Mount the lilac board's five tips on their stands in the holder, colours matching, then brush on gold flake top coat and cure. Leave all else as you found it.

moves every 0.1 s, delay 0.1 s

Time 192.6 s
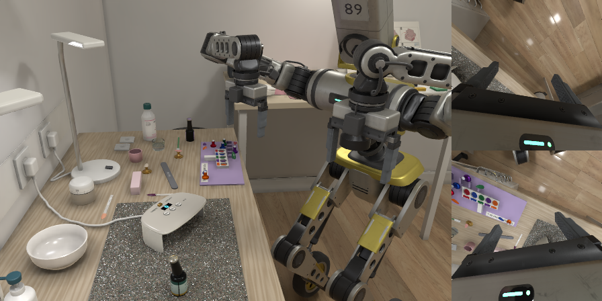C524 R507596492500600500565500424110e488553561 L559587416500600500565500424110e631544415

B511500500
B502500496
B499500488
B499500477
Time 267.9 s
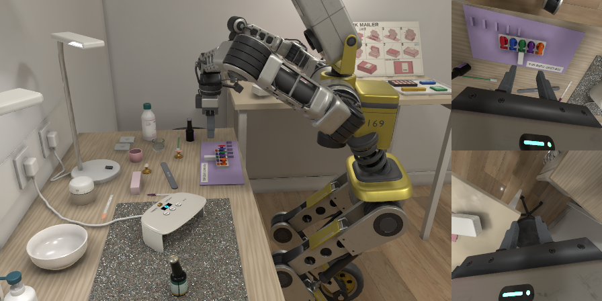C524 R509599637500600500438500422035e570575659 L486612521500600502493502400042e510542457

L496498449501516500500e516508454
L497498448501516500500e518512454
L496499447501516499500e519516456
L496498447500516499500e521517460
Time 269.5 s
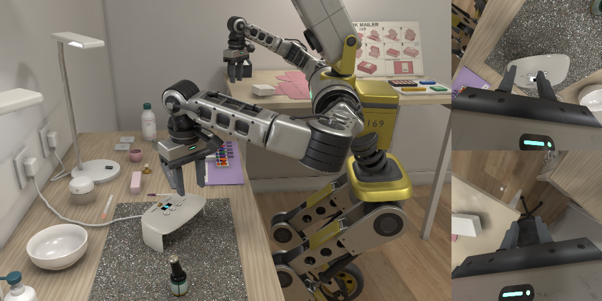C524 R509599637500600500438500422035e570575659 L478609430505599509414509449042e543570408

L495498448501516501500
L495497448501516501500
L495498448501516501500
L495498448501516501500
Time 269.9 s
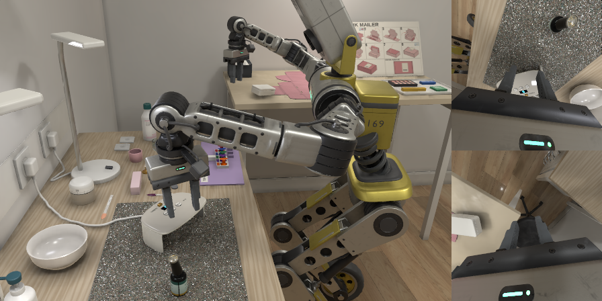C524 R509599637500600500438500422035e570575659 L476608410506599510406509468042e543570408

L495498449501516501500
L495499452501515501500
L495502460501513501500e478489513
L496506477500508501500
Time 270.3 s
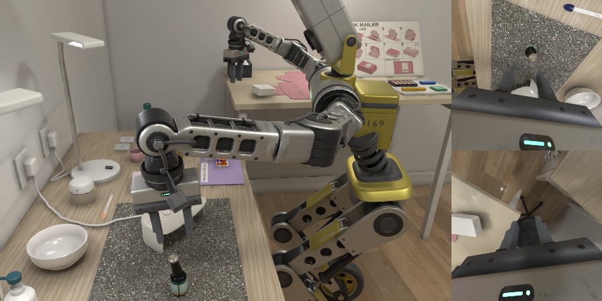C524 R509599637500600500438500422035e570575659 L475609390508599513401509490042e535567412

L497508491
L498506497
hold
hold
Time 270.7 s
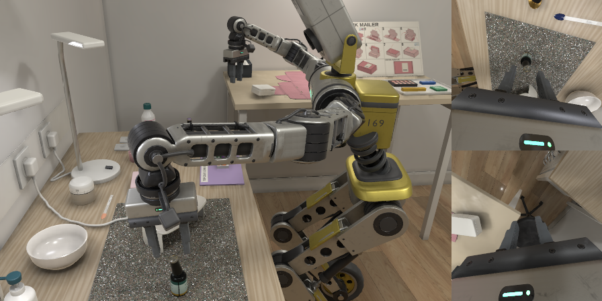C524 R509599637500600500438500422035e570575659 L474611387507599512401508492042e534567413

hold
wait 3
L500505501501501500500
L501510502502501499500
L502515503503500498500
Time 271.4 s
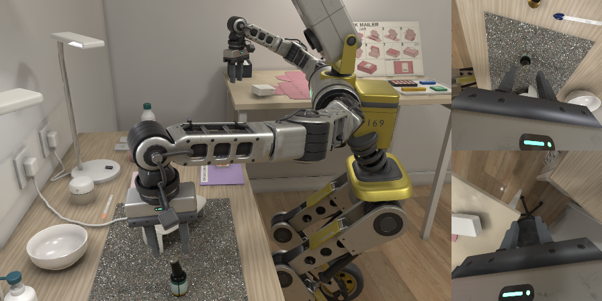C524 R509599637500600500438500422035e570575659 L474613388508599513401509493042e534567413

L502518504504500498500
L502521504505500498500
L502520504505500498500
L502516504504500498500
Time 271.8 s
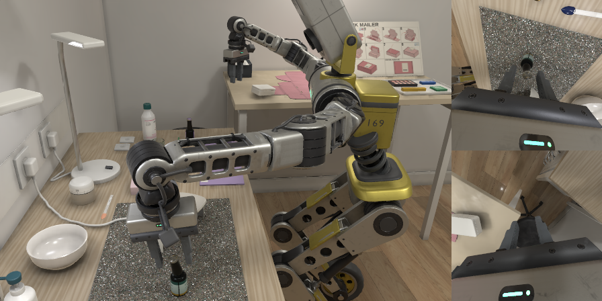C524 R509599637500600500438500422035e570575659 L475621389511597519401513493042e532571413

L502511503503500498500
L501506502
hold
hold
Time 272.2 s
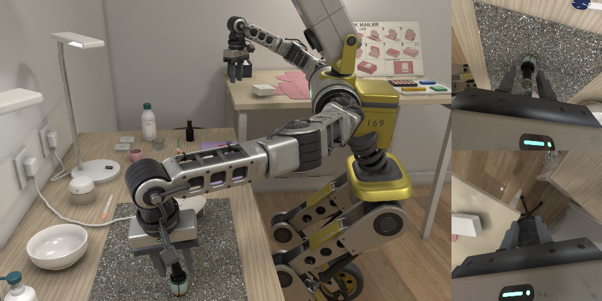C524 R509599637500600500438500422035e570575659 L476624390513597522401514494042e531572413

hold
L500500499500500500460
L500500499500500500460
L500500500500500500460
L500500501500500500482
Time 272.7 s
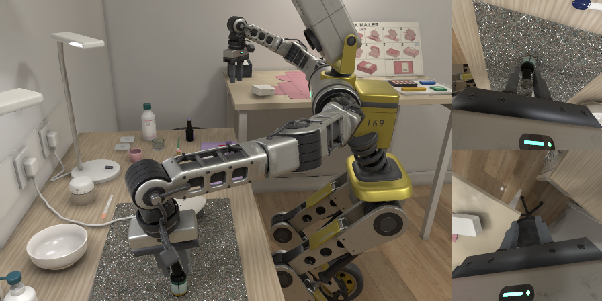C524 R509599637500600500438500422035e570575659 L476624390513597522401514494018e531572413

hold
hold
hold
hold
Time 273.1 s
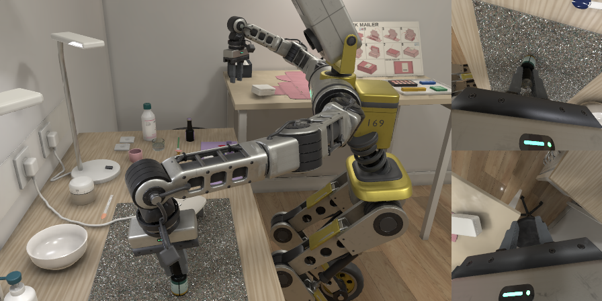C524 R509599637500600500438500422035e570575659 L476624390513597522401514494018e531572413

hold
hold
L500498499497500501500
L500497499494500503500
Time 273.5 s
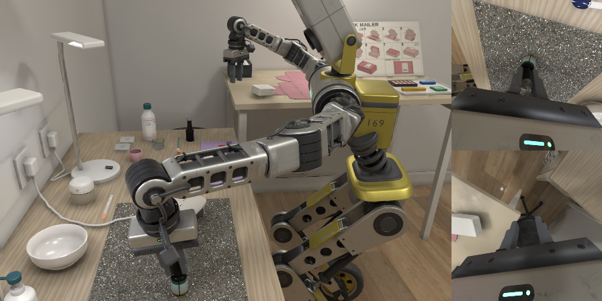C524 R509599637500600500438500422035e570575659 L475624390512597520401514494018e532572413

L501497501491500506500
L501498502488500507500
L500498501488500507500
L499499501490500506500
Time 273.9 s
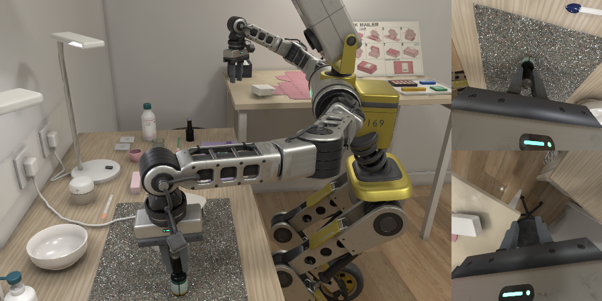C524 R509599637500600500438500422035e570575659 L476623391503600505400503492018e543574407

L498501501
L498503500
L500503498
L502502498
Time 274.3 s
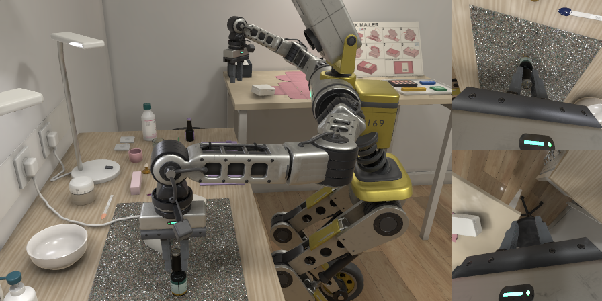C524 R509599637500600500438500422035e570575659 L475624391500600500400500492018e545575407

L504500500
L503500502
L500500503
L498500503
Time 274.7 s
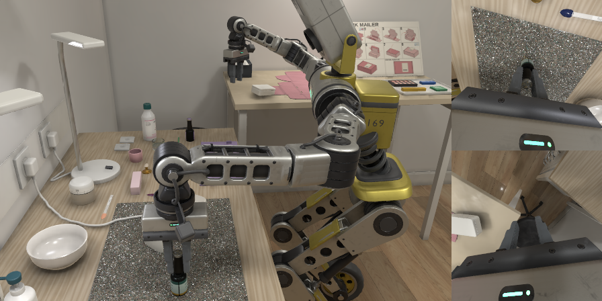C524 R509599637500600500438500422035e570575659 L476624391500600500400500492018e546576406

L498497501
L499495498
L500491498
L500488499
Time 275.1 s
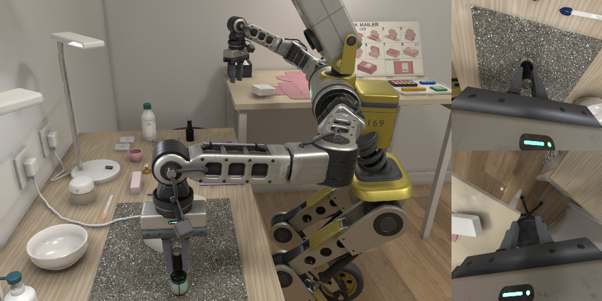C524 R509599637500600500438500422035e570575659 L476622391500600500400500492018e545575407

L500483500
L500480500
L500481501
L500484500
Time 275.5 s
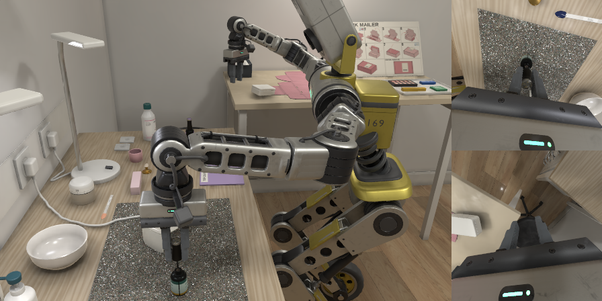C524 R509599637500600500438500422035e570575659 L476615391500600500400500492018e544573407

L500489500
L500494500
L500497500
hold
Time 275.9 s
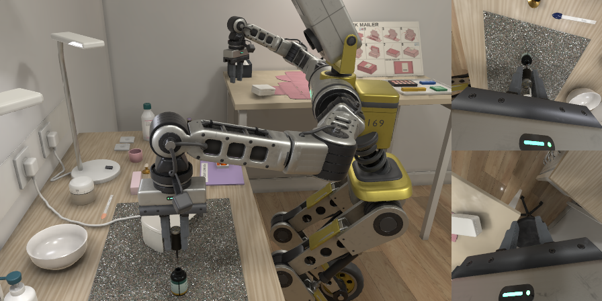C524 R509599637500600500438500422035e570575659 L476611391500600500400500492018e544572407

hold
hold
hold
hold
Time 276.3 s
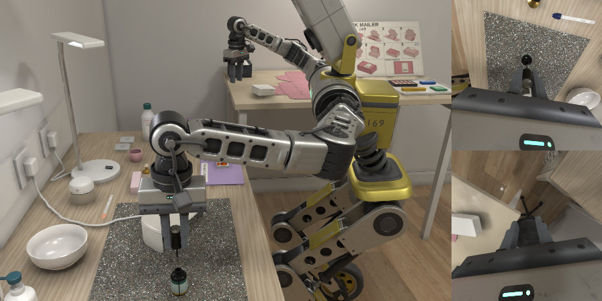C524 R509599637500600500438500422035e570575659 L476611391500600500400500492018e544572407

hold
L500496503
L501491509
L503492525500500499500
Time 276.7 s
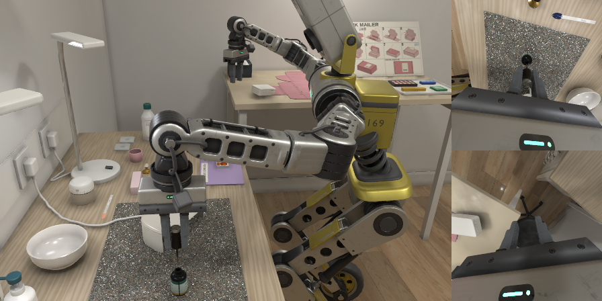C524 R509599637500600500438500422035e570575659 L476610392500600500400500492018e544572407

L505496541500500497500
L506499554500500496500
L507500563501500496500
L508500567501500496500
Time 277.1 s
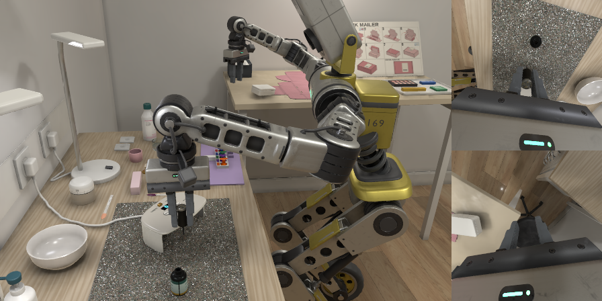C524 R509599637500600500438500422035e570575659 L479608414505600500400505492018e545573407

L508500567501500496500e491490505
L507501567501500496500e486485508
L507500567501499496500e482485510
L508500568501499496500e477483514
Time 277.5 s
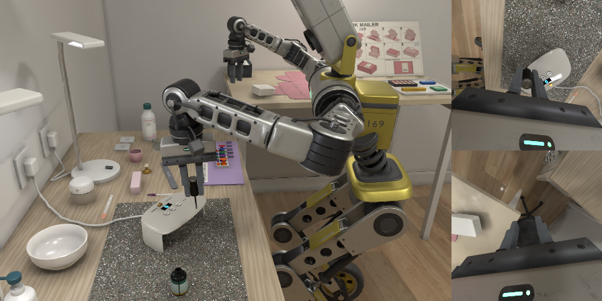C524 R509599637500600500438500422035e570575659 L482608439509600499401509492018e539568410

L508500568502500496500e474481518
L507501568502500496500e471480522
L507501568501500496500e468480527
L507500568501500496500e467480532
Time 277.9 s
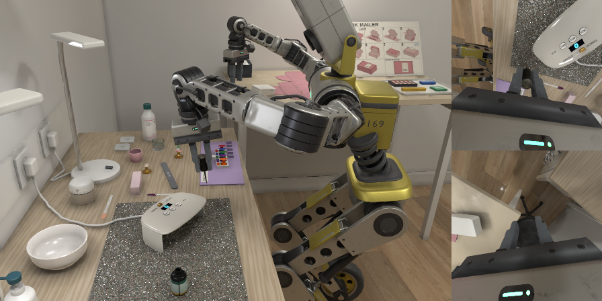C524 R509599637500600500438500422035e570575659 L486608472516599500402516492018e527559420

L507500568502500496500e468482536
L507500568502500496500e468484541
L507501568501500496500e469486545
L507501567501499497500e472489548
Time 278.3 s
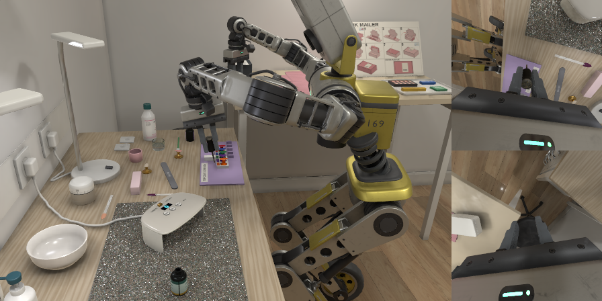C524 R509599637500600500438500422035e570575659 L490608500522598501403522493018e514552437

L507503564501499497500e475494548
L505512551501500497500e480500540
L503521535501500498500e485506528
L502522518e491508514
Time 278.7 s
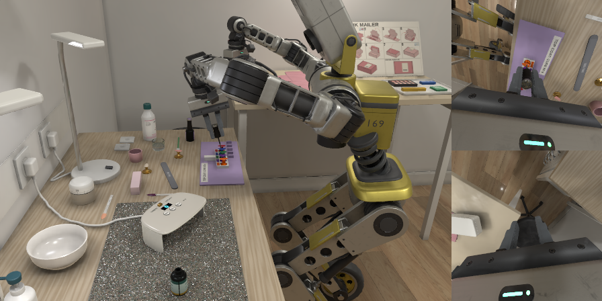C524 R509599637500600500438500422035e570575659 L493613522526597501404526492018e505551455

L500518506e496506504
L499510501501500500500
hold
L500500500
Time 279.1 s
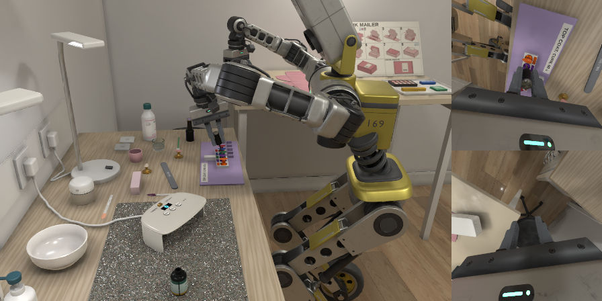C524 R509599637500600500438500422035e570575659 L493618523526597502404526492018e504553456

hold
hold
hold
hold
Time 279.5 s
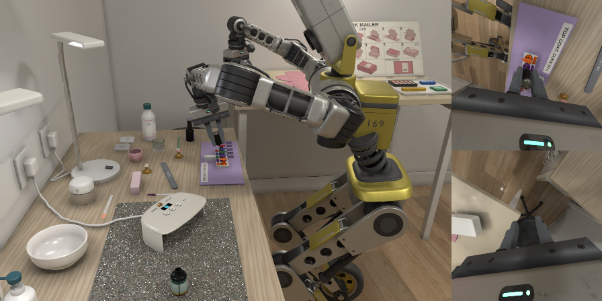C524 R509599637500600500438500422035e570575659 L493618523526597502404526492018e504553456

L502502497
L505505494
L504507495
L502506498
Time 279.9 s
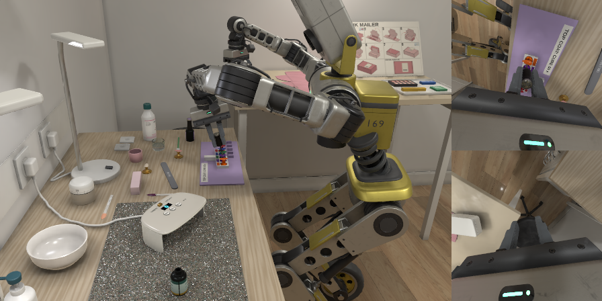C524 R509599637500600500438500422035e570575659 L494619522526597502404526492018e504554454

hold
L500501500
hold
hold
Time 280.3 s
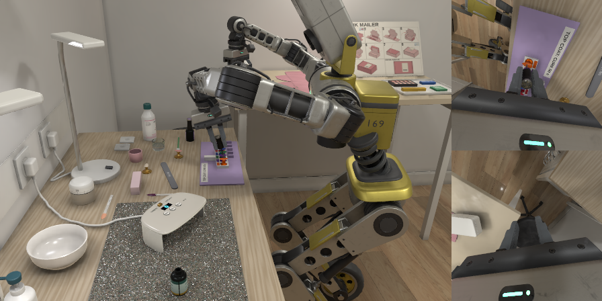C524 R509599637500600500438500422035e570575659 L494620521526597502404526492018e504554454

hold
L498498500
L496496499
L493497499
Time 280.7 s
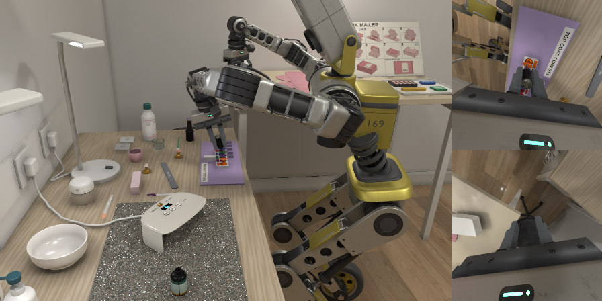C524 R509599637500600500438500422035e570575659 L494619521526597502404526492018e504554454

L492499499
L495503500
L499504501
L503503501
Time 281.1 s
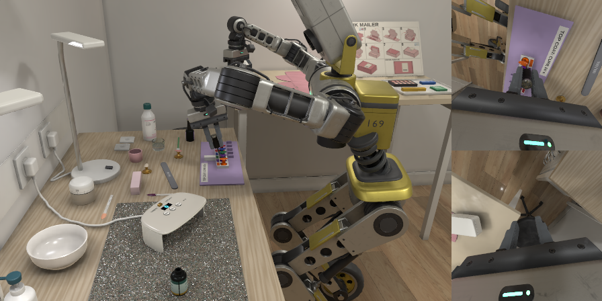C524 R509599637500600500438500422035e570575659 L492620521526597502404526492018e504555454

L506500500
L508499500
L507499501
L504499501
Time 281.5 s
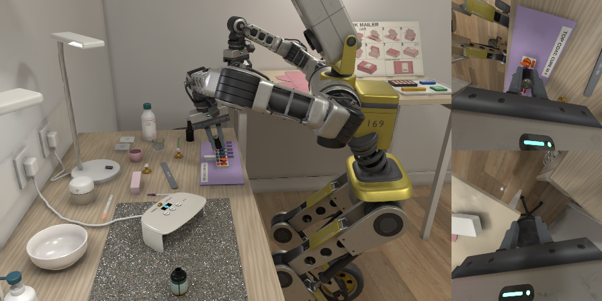C524 R509599637500600500438500422035e570575659 L494620521526597502404526492018e504555454

L500497500
L494498499
L489500499
L492503499
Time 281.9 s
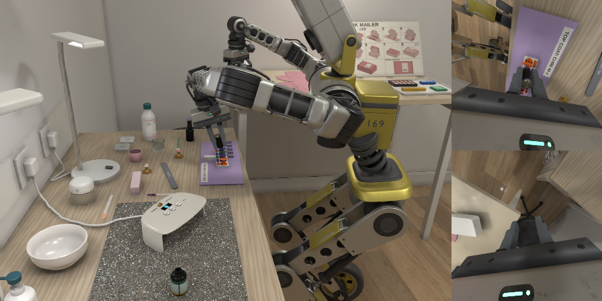C524 R509599637500600500438500422035e570575659 L492619521526597502404526492018e504555454

L498504500
L503502500e501496501
L506500501
L508499501
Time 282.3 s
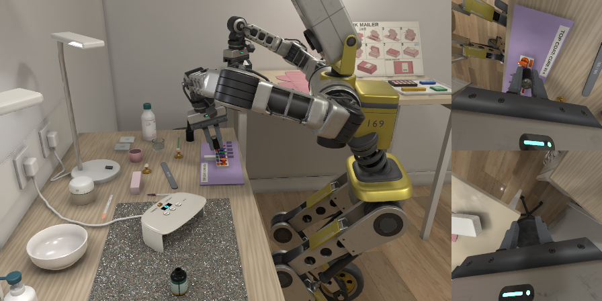C524 R509599637500600500438500422035e570575659 L493620521526597502404526492018e504554454

L507499500
L504498500
L499497500
L493498499
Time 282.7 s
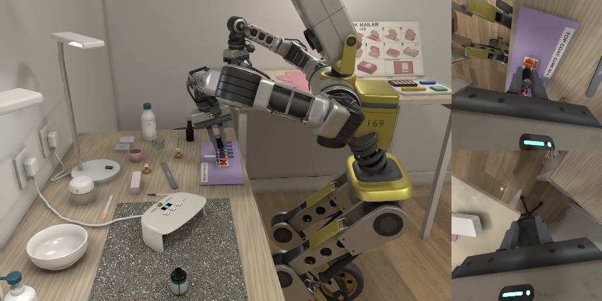C524 R509599637500600500438500422035e570575659 L494619521526597502404526492018e504554454

L490501499
L493503500
L498504500
L503502500
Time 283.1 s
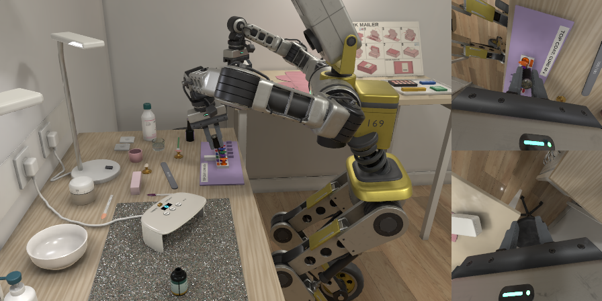C524 R509599637500600500438500422035e570575659 L492620521526597502404526492018e504555454

L506500500
L508499501
L507500501
L504498501
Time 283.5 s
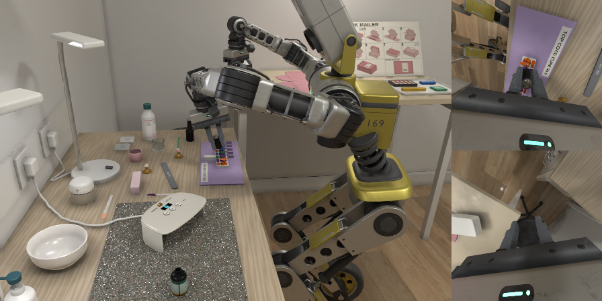C524 R509599637500600500438500422035e570575659 L494620521526597502404526492018e504554454

L500497500
L493498499
L489501499
L493503499
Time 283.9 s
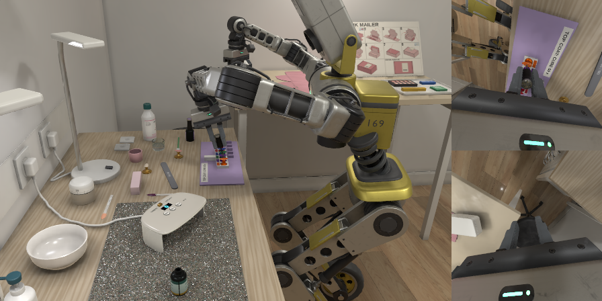C524 R509599637500600500438500422035e570575659 L493619521526597502404526492018e504555454

L499503500
L503502501
L506500501
L508499501
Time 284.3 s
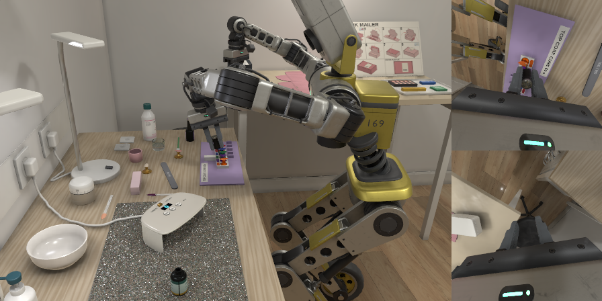C524 R509599637500600500438500422035e570575659 L492620521525597502404525492018e504555454

L507500501
L504500500e502496500
hold
hold
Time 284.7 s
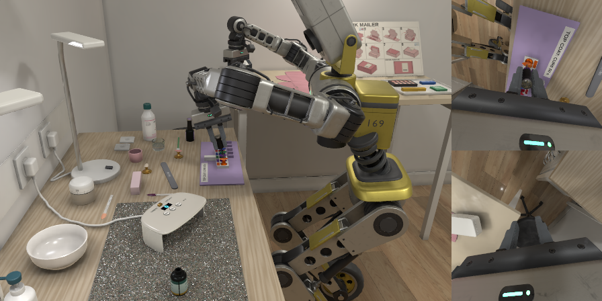C524 R509599637500600500438500422035e570575659 L495620521526597502404526492018e504554454

hold
L501498500499500504500
L502496500499500508500
L503496501499500514500
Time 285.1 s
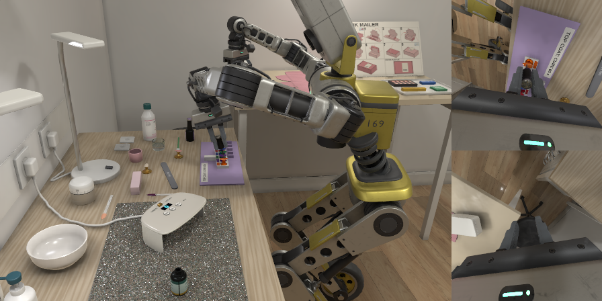C524 R509599637500600500438500422035e570575659 L495620521522598501403522492018e505552453

L503498500499500517500
L504499500498500519500
L504500500498500519500
L504500501498500519500e509480507
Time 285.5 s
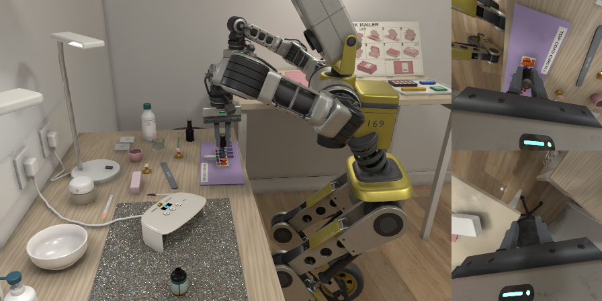C524 R509599637500600500438500422035e570575659 L497619521496600499400496492018e509545453

L504500501499500517500e509481509
L503502501499500512500
L502505500
L500504500500500501500
